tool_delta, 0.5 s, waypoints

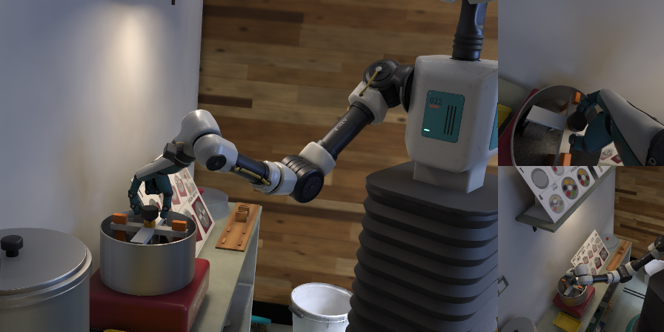R -186 441 1152, 0 100 0, -94 0 34, 46, tips 15 16 124, 24 77 126, 6 77 126, -10 40 63, -21 39 57. Base. Camera 692, 2 27 96, 100 -8 0

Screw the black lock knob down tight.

R503503499500500370499t500501500i500500500m500500500r500501503l500500502 B500500500
